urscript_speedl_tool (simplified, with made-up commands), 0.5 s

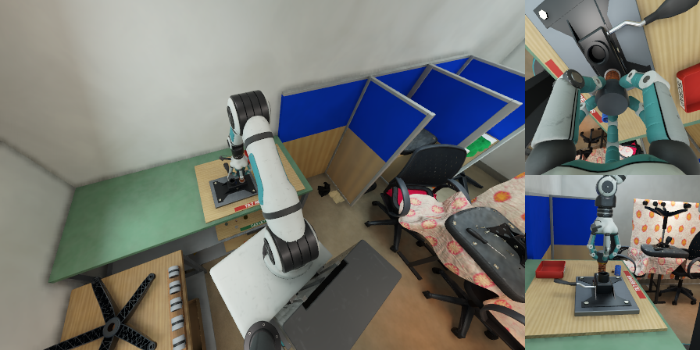R -130 840 645, 0 100 0, 87 0 50, 44, tips 0 -30 145, 29 -9 146, 17 25 145, -17 25 145, -29 -10 146. Base. Camera 1813, 0 80 60, 100 0 0

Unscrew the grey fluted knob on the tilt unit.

speedl(in_tool([0.000, 0.000, -0.002, 0.00, 0.00, -1.95]), a=5)
rq_move(208)
set_thumb([0.000, 0.000, 0.000])
set_index([0.000, 0.000, 0.000])
set_middle([0.000, 0.000, 0.000])
set_ring([-0.001, 0.000, 0.002])
set_little([-0.002, -0.001, 0.002])
set_base([0.000, 0.000, 0.000])
